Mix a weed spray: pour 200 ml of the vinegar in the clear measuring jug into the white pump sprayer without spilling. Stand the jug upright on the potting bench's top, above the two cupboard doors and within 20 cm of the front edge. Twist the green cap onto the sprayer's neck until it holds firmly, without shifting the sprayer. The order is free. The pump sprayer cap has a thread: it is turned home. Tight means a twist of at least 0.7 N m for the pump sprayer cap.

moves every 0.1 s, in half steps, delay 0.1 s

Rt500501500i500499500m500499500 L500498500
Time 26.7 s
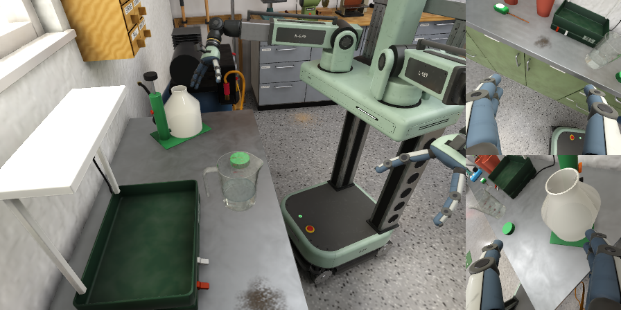C538 R464613516481568429425537555126t500425646i512574647m488574647e500574558 L587609354430568476456486589126t500575645i512426647m488426647e631571394

R506498492499498503500t500503501i500498501m500498501
R518498479499496503500t500511504i500492503m500492503
R531498460498494507500t500504501i500497501m500497501
R545498443497490509500t500511503i500491502m500491502
R554500426494486513500t500516503i500487503m500487503
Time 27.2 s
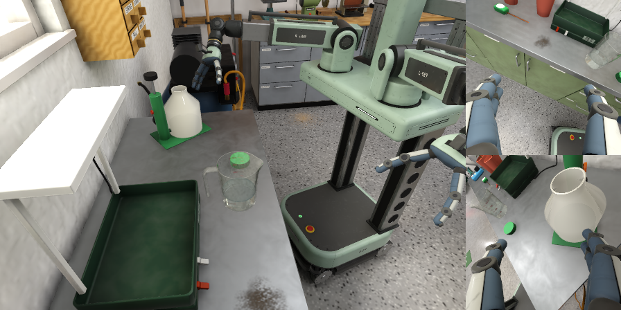C538 R467613512481567428424536553119t500432648i512569649m488569649e504574555 L587609354430568476456486589126t500575645i512426647m488426647e631571394

R561502411492484515500t500495498i500504498m500504498
R561506398492482515500
R559510390493480517500
R553514384493478517500
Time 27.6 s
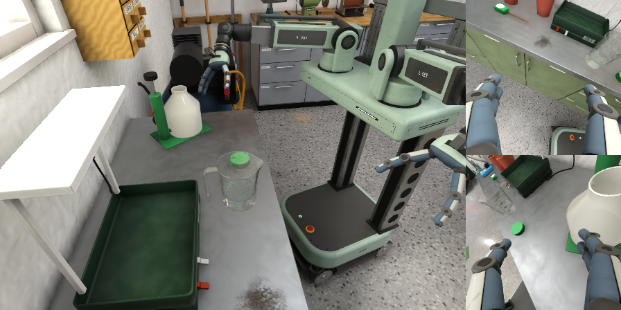C538 R475613501482563425418532547116t500434648i512567649m488567649e511576548 L587609354430568476456486589126t500575645i512426647m488426647e631571394

R546518382494476519500t500498499
R537520381493476517500
R532522378493476517500
R525524378495476516500
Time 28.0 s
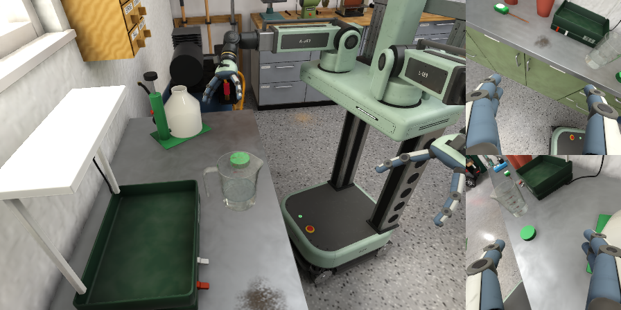C538 R483616480486559420409524533126t500428646i512571647m488571647e516581532 L587609354430568476456486589126t500575645i512426647m488426647e631571394

R523526377495476516500
R520524376495476516500
R518526374495476516500
R518524374495476516500
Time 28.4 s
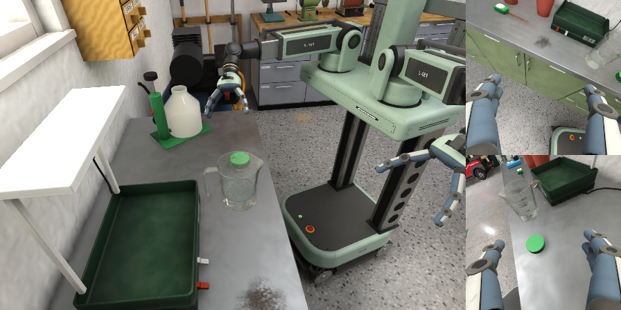C538 R487620460492556417404517521126t500428646i512571647m488571647e515586518 L587609354430568476456486589126t500575645i512426647m488426647e631571394

R516524375495474516500
R518522376495474516500
R517522377493474517500
R517518385494476515500
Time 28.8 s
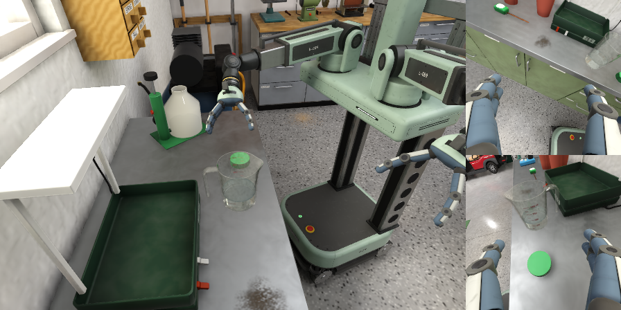C538 R490623443498553415401509508126t500428646i512571647m488571647e513589506 L587609354430568476456486589126t500575645i512426647m488426647e631571394

R517516398494480513500
R515512417495484510500
R513508437496488508500
R508504460497492505500
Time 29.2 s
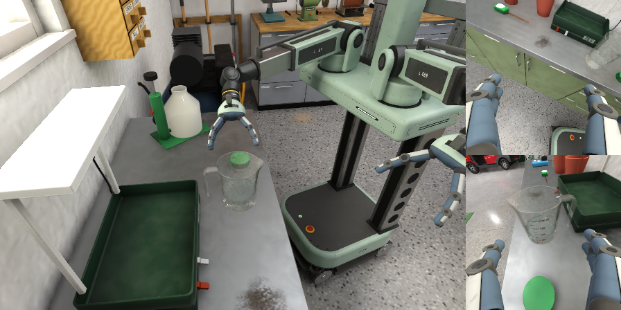C538 R493626426504551414400502496126t500428646i512571647m488571647e511593492 L587609354430568476456486589126t500575645i512426647m488426647e631571394

hold
R501500491
hold
hold
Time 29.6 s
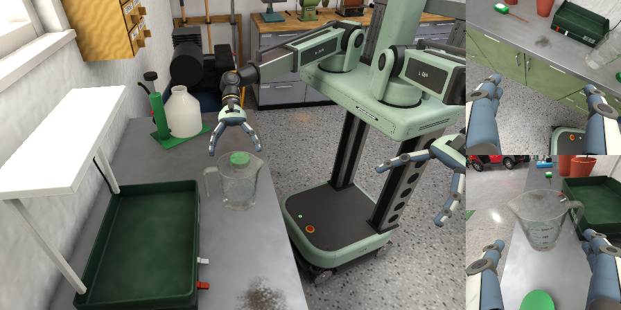C538 R494627421506550414400500493126t500428646i512571647m488571647e510594488 L587609354430568476456486589126t500575645i512426647m488426647e631571394

hold
hold
hold
R499498503
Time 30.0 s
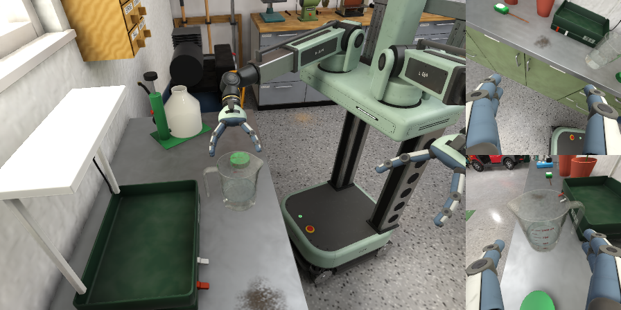C538 R494627420506550414400500493126t500428646i512571647m488571647e510594487 L587609354430568476456486589126t500575645i512426647m488426647e631571394

hold
R497496503
hold
hold
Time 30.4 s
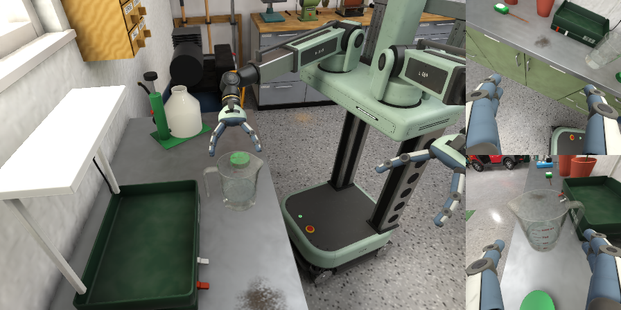C538 R494627420506550414400500493126t500428646i512571647m488571647e510594488 L587609354430568476456486589126t500575645i512426647m488426647e631571394

hold
R501506489
R502514474500498500500
R505524456
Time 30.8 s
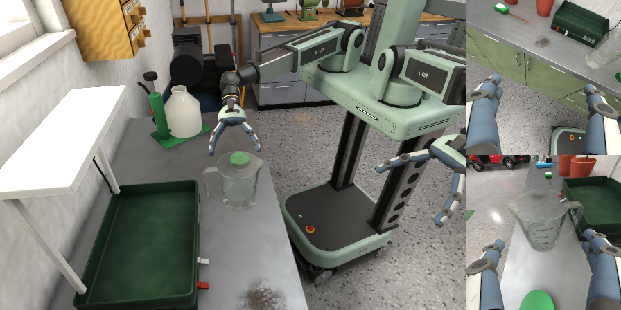C538 R493627420506550414400500493126t500428646i512571647m488571647e510594486 L587609354430568476456486589126t500575645i512426647m488426647e631571394

R505532444500496500500
R505534437
R506534435
R506532441
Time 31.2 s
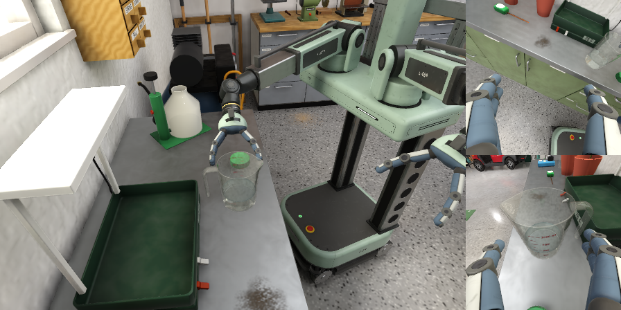C538 R494631413508550414400500491126t500428646i512571647m488571647e509598480 L587609354430568476456486589126t500575645i512426647m488426647e631571394

R505530446
R504526454
R502522461
R503516470
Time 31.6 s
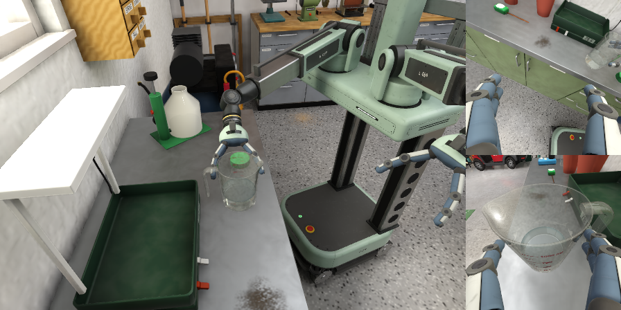C538 R495637403508550414400500491126t500428646i512571647m488571647e509603471 L587609354430568476456486589126t500575645i512426647m488426647e631571394

R501512479
R500506487
hold
hold
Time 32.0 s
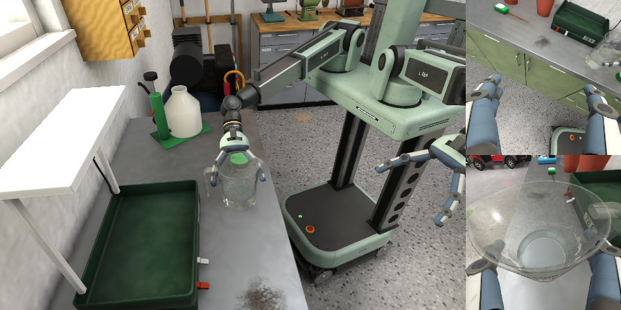C538 R495639399508550414400500491126t500428646i512571647m488571647e509604468 L587609354430568476456486589126t500575645i512426647m488426647e631571394

hold
Rt500505500i500495500m500495500
hold
Rt500503500
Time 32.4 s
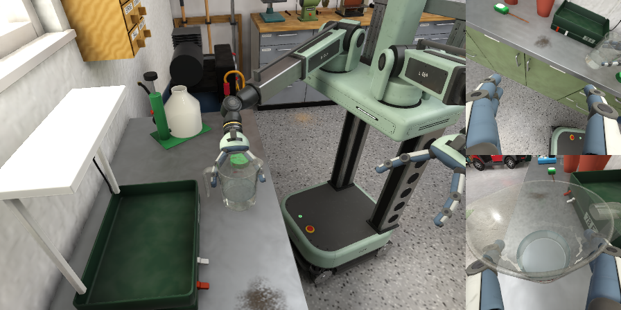C538 R495639399508550414400500491122t500429646i512569647m488569647e509604468 L587609354430568476456486589126t500575645i512426647m488426647e631571394

Rt500498500i500496500m500496500
Ri500496500m500496500
Ri500496500m500496500
Ri500496500m500496500
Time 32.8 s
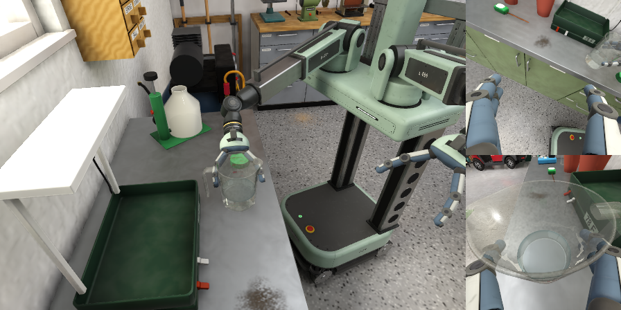C538 R495639399508550414400500491118t500428646i512563647m488563647e509604468 L587609354430568476456486589126t500575645i512426647m488426647e631571394

Ri500496500m500496500
Ri500501500m500496500
Rm500496500
Rt500503500i500500499m500501500
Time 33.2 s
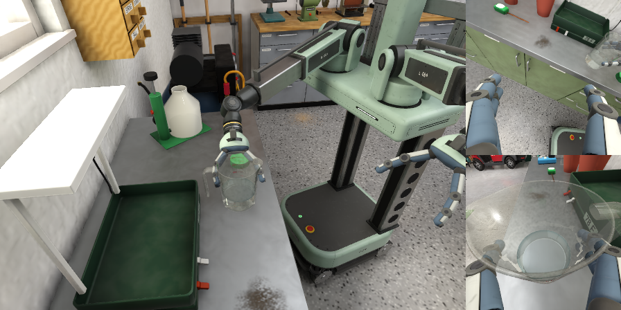C538 R495639399508550414400500491115t500428646i512562647m488560647e509604468 L587609354430568476456486589126t500575645i512426647m488426647e631571394

Rt500517503i500488501m500490501
Rt500532504i500476502m500478502
Rt500543502i500468501m500467500
Ri500468501
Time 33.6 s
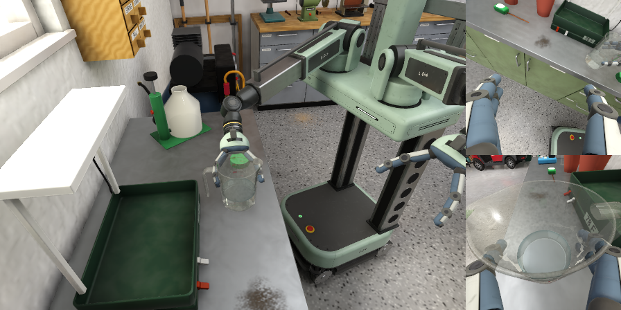C538 R496639399508550414400500491111t500432646i512561647m488559647e509604468 L587609354430568476456486589126t500575645i512426647m488426647e631571394

R499490503t500543500i500467500m500467499
R499482503
R498472507500502500500
R499466515501508502500
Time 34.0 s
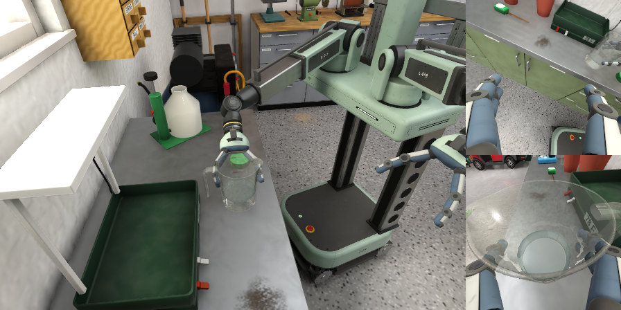C538 R495638399508550414400500491109t500433646i512560647m488558647e509603468 L587609354430568476456486589126t500575645i512426647m488426647e631571394

R496462527503514501500
R494460540503520503500
R492462553506528504500
R490466566506534506500
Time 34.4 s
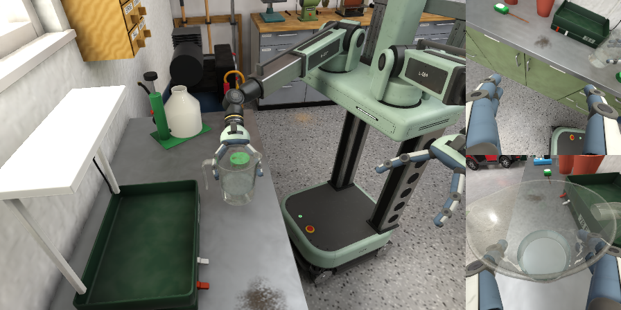C538 R495633403501552414400499498109t500433646i512560647m488558647e514597473 L587609354430568476456486589126t500575645i512426647m488426647e631571394

R489470577509540508500
R488470584509544508500
R487468588511546507500
R486464591511548509500
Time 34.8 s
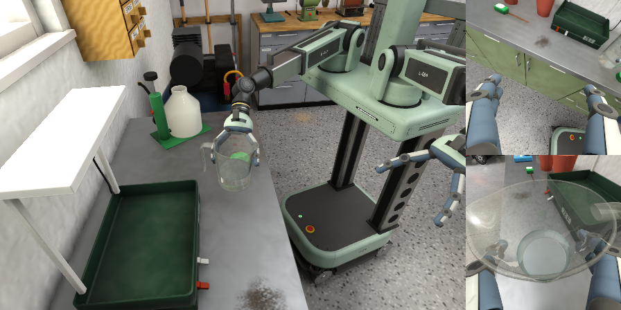C538 R492629415481555419402495519109t500433646i512560647m488558647e524592482 L587609354430568476456486589126t500575645i512426647m488426647e631571394

R482460592511548509500
R480456595511548509500
R479450595511548509500
R477446598513546508500
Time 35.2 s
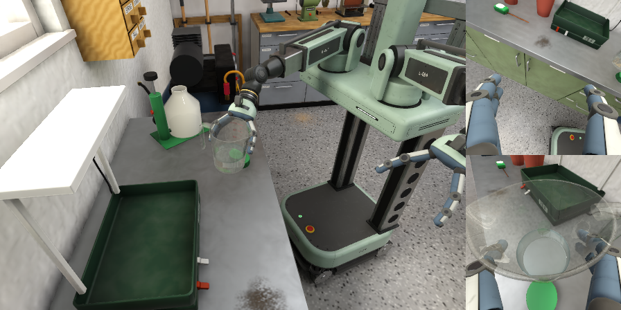C538 R489623429459559430410489543109t500433646i512560647m488558647e534586489 L587609354430568476456486589126t500575645i512426647m488426647e631571394

R475442599514546510500
R474440601514548510500
R471438604514548510500
R470438607514548510500
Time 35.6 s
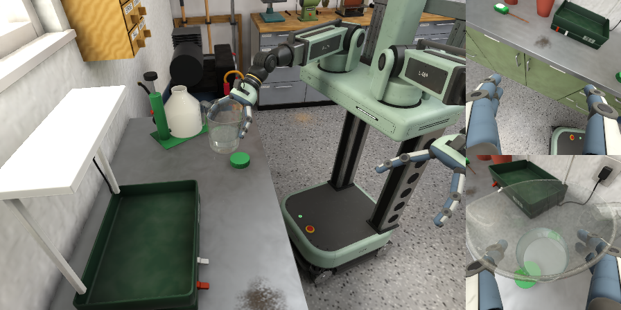C538 R486616443443561445422482560109t500433646i512560647m488558647e539580493 L587609354430568476456486589126t500575645i512426647m488426647e631571394

R466438608516548510500
R465438610516548510500
R463440611516548510500
R461442614516546510500
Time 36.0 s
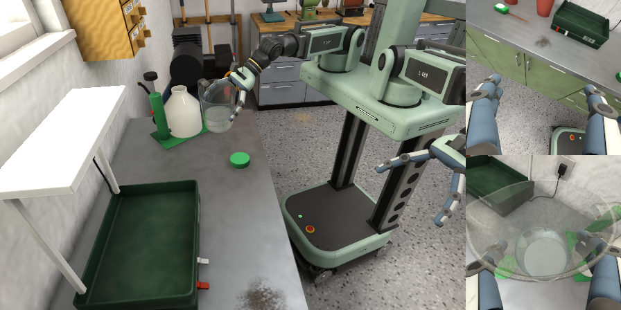C538 R481607459429561465441474576109t500433646i512560647m488558647e542573497 L587609354430568476456486589126t500575645i512426647m488426647e631571394

R460446614516546510500
R456452617516546510500
R454458618516546510500
R453466619516544510500
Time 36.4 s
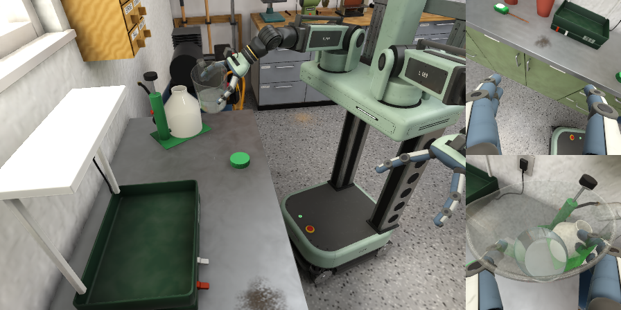C538 R474599477420559489462465586109t500433646i512560647m488558647e542568500 L587609354430568476456486589126t500575645i512426647m488426647e631571394

R453474619516544510500
R451484619516544511500
R449496620516544511500
R448506618516542510500
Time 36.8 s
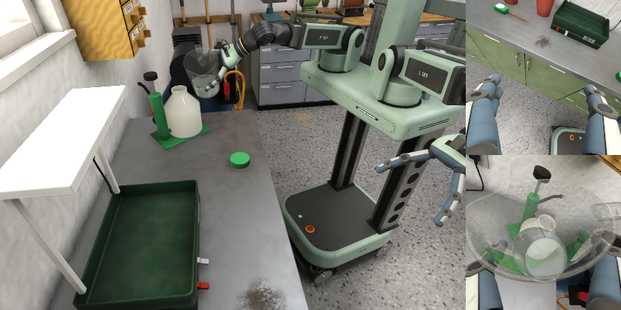C538 R466595499417554516488455589109t500433646i512560647m488558647e535567504 L587609354430568476456486589126t500575645i512426647m488426647e631571394

R447518616514540510500
R450528611514538510500
R453534602516534510500
R457536588517530507500
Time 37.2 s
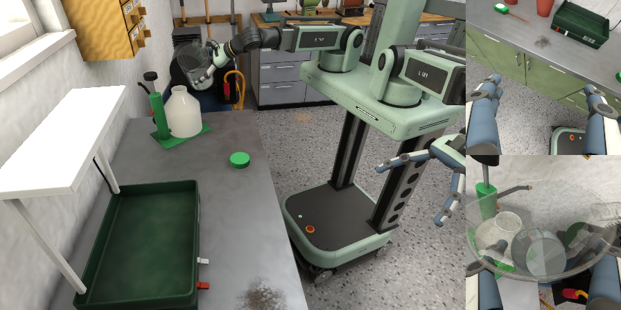C538 R458598517420548537510449585109t500433646i512560647m488558647e526573508 L587609354430568476456486589126t500575645i512426647m488426647e631571394

R462532565520524504500
R469526546523520501500
R476518525527514498500
R482512508528510495500
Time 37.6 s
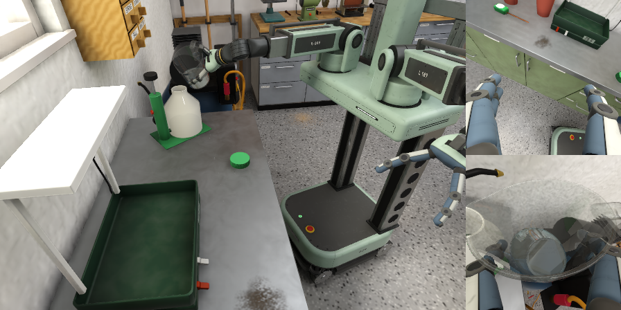C538 R452603528425541552522440577109t500433646i512560647m488558647e519580507 L587609354430568476456486589126t500575645i512426647m488426647e631571394

R487504494525504494500
R491500486523502493500
R496498487519500494500
R496498489513500496500
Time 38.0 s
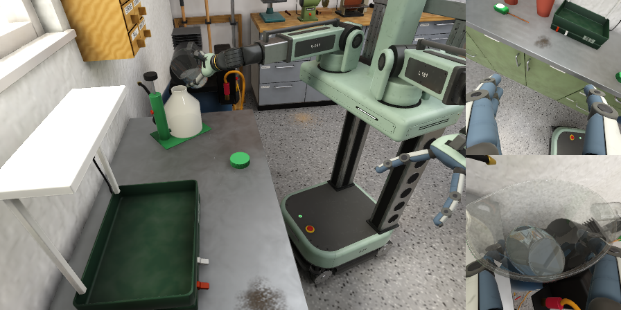C538 R450604528428536560522430568109t500433646i512560647m488558647e515583503 L587609354430568476456486589126t500575645i512426647m488426647e631571394

hold
R499498498504500499500
R500496500
hold
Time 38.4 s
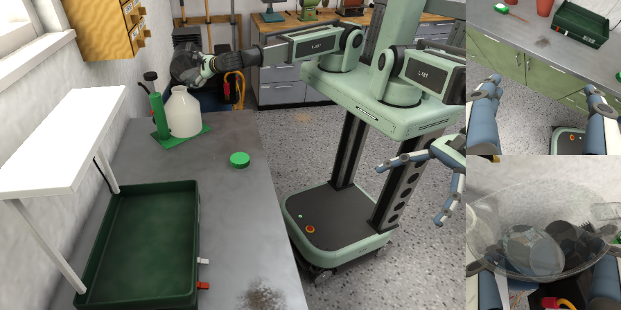C538 R449604527429534561520427565109t500433646i512560647m488558647e514583502 L587609354430568476456486589126t500575645i512426647m488426647e631571394

hold
hold
hold
hold
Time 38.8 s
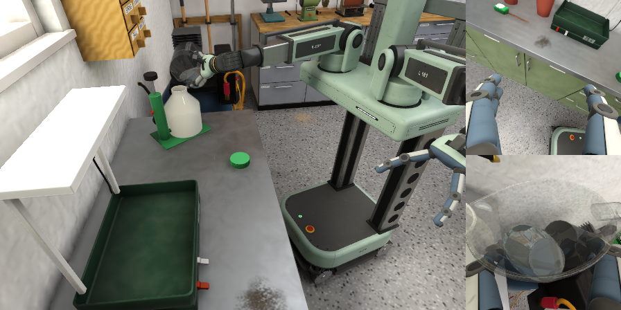C538 R449604527429534561520426565109t500433646i512560647m488558647e514583502 L587609354430568476456486589126t500575645i512426647m488426647e631571394

hold
hold
hold
hold
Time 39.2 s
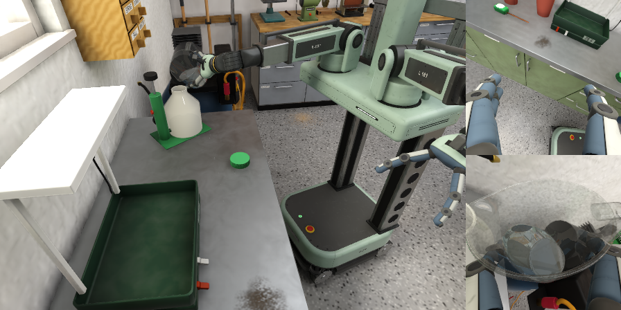C538 R449604527429534561520426565109t500433646i512560647m488558647e514583502 L587609354430568476456486589126t500575645i512426647m488426647e631571394

hold
hold
hold
hold
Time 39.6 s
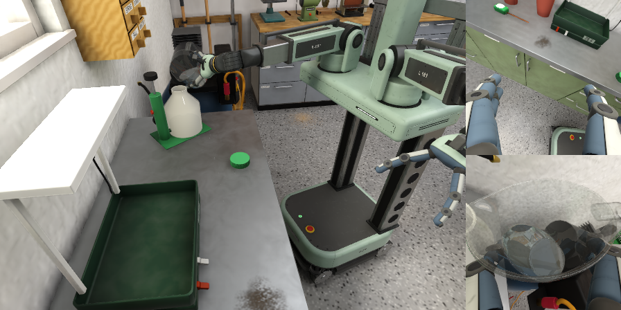C538 R449604527429534561520426565109t500433646i512560647m488558647e514583502 L587609354430568476456486589126t500575645i512426647m488426647e631571394

hold
hold
hold
R499498498506500500500
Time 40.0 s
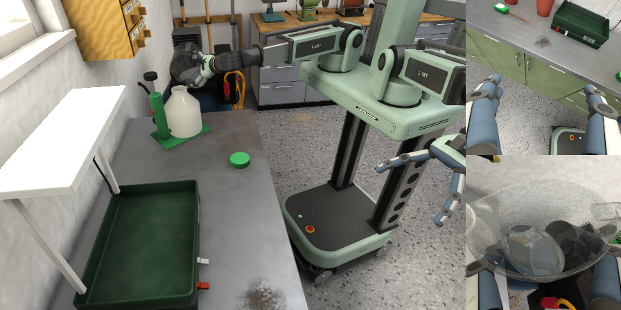C538 R449604527429534561520426565109t500433646i512560647m488558647e514583502 L587609354430568476456486589126t500575645i512426647m488426647e631571394

R499500496510500499500
R497500490516500497500
R495498485519500494500
R495494485521500493500
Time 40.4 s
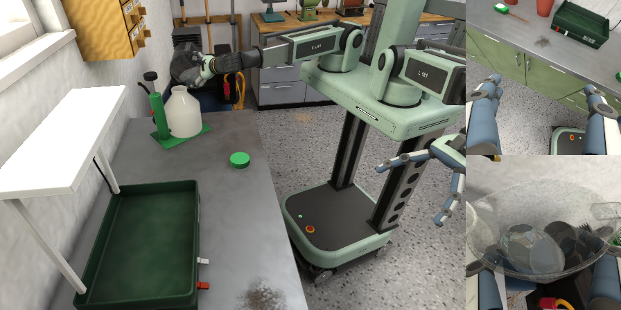C538 R449604526429531563520423561109t500432646i512560647m488558647e514585500 L587609354430568476456486589126t500575645i512426647m488426647e631571394

R496490489521500493500
R498488492519500494500
R499488496517500494500
R499490498513500496500
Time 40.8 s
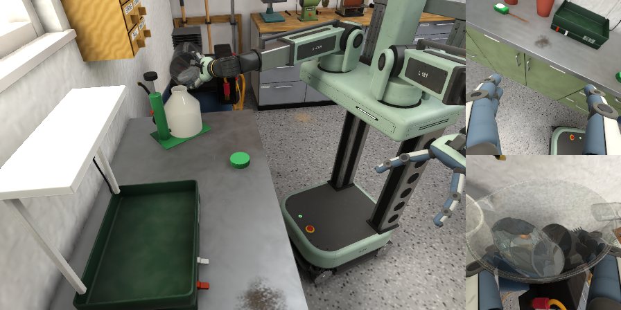C538 R448603524430527566517417553109t500432646i512559647m488558647e512586497 L587609354430568476456486589126t500575645i512426647m488426647e631571394

R499494498510500497500
R499494498508500498500
R499496498506500498500
R499496498506500498500
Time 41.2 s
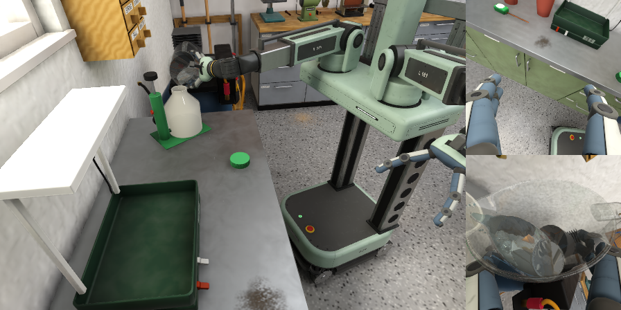C538 R448602524431525568515413548109t500432646i512560647m488558647e512586496 L587609354430568476456486589126t500575645i512426647m488426647e631571394

R499496498506500498500
R499494498506500498500
R499494498506500498500
R499494498506500498500
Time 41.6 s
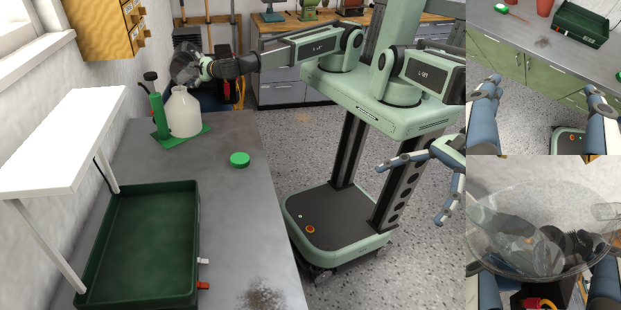C538 R448602524431524568515412546109t500433646i512560647m488558647e512586495 L587609354430568476456486589126t500575645i512426647m488426647e631571394

R499494498506500498500
R499494498506500498500
R500494500506500498500
R500494500506500498500
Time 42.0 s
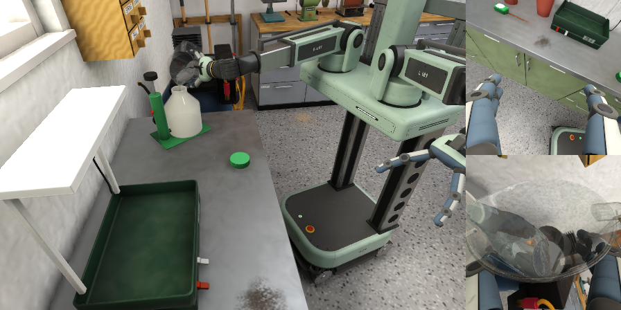C538 R448601523431523569514411543109t500432646i512560647m488558647e511587495 L587609354430568476456486589126t500575645i512426647m488426647e631571394

R500494500506500498500
R499494498506500498500
R499494498506500498500
R499492498506500498500
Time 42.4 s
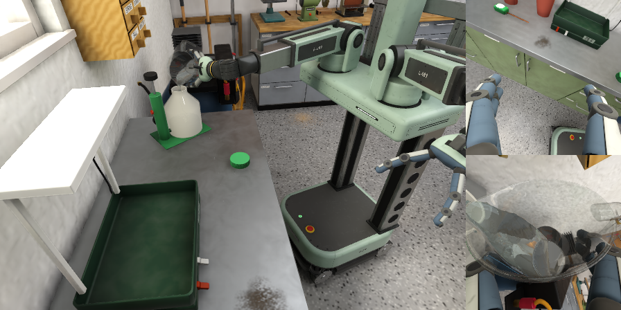C538 R448601523431521569513409541109t500432646i512559647m488558647e511587494 L587609354430568476456486589126t500575645i512426647m488426647e631571394

R500492500506500498500
R500492500506500500500
R500494500506500500500
R499494498506500498500
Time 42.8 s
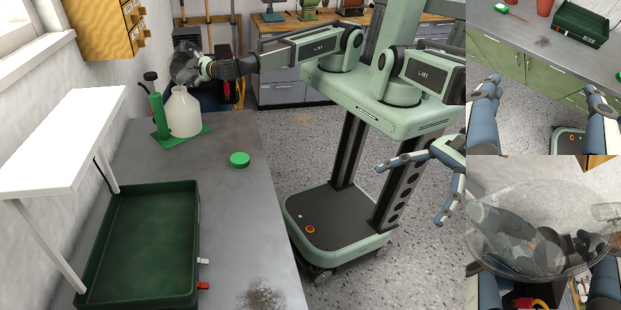C538 R448600523431520570512408538109t500432646i512559647m488558647e511587494 L587609354430568476456486589126t500575645i512426647m488426647e631571394

R499494498506500498500
R499494498506500498500
R500494500
R500494500506500498500
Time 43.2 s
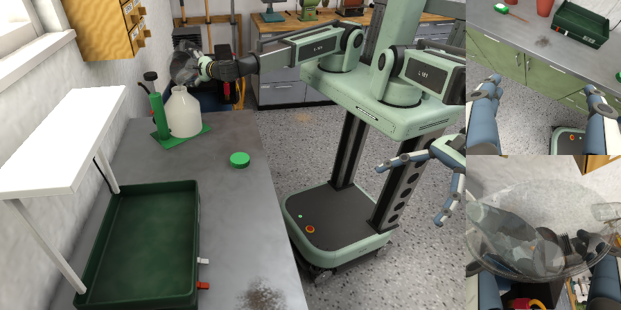C538 R448599523432518571512407535109t500432646i512559647m488558647e511587493 L587609354430568476456486589126t500575645i512426647m488426647e631571394

R500494500
R499494498506500498500
R499494498
R499494498506500498500
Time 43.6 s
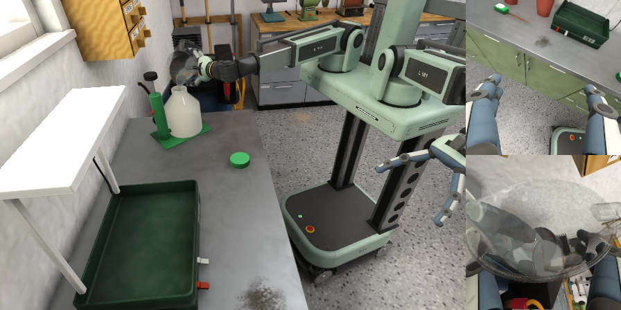C538 R448599522432517571511406533109t500432646i512559647m488558647e510587493 L587609354430568476456486589126t500575645i512426647m488426647e631571394

R499494498
R499494498506500498500
hold
hold
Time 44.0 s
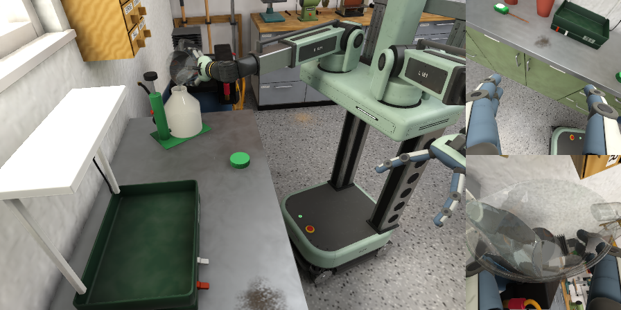C538 R448598522432516571510405531109t500432646i512559647m488558647e510587492 L587609354430568476456486589126t500575645i512426647m488426647e631571394

R498496501
hold
hold
R501500502496500501500
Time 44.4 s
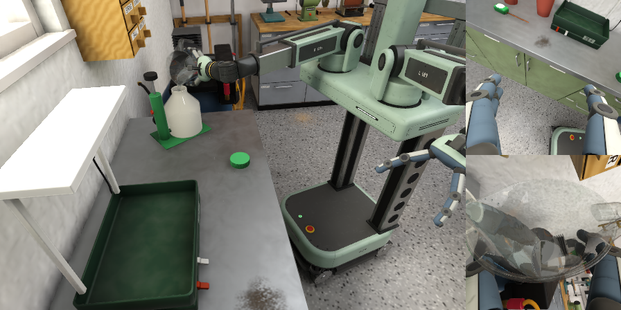C538 R448598522432516572510405530109t500432646i512559647m488558647e510587492 L587609354430568476456486589126t500575645i512426647m488426647e631571394

R501504504492500502500
R502510508483500506500
R504516511475500508500
R504520511470500510500
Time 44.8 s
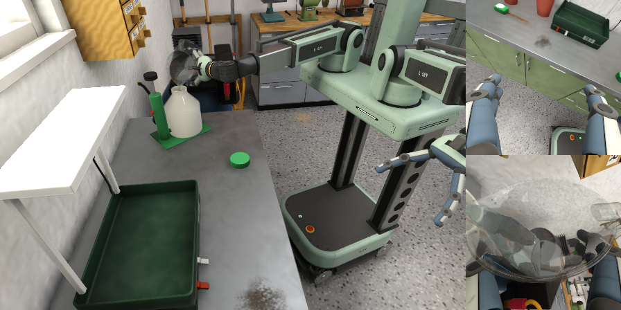C538 R448599522432518571511407535109t500432646i512559647m488558647e511587493 L587609354430568476456486589126t500575645i512426647m488426647e631571394

R504520511466500511500
R504518511466500511500
R504516513466500511500
R506510517468500511500
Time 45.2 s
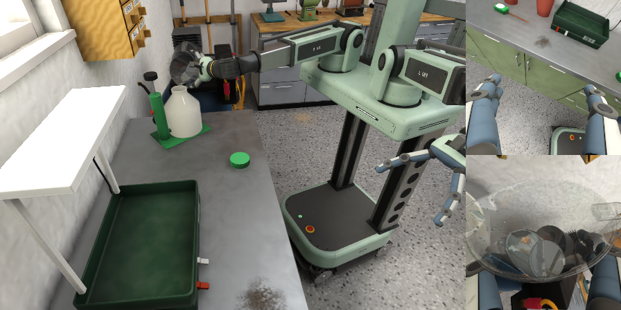C538 R448602524430525567516414549109t500432646i512560647m488558647e512586496 L587609354430568476456486589126t500575645i512426647m488426647e631571394

R506504519471500509500
R506500517479500507500
hold
hold
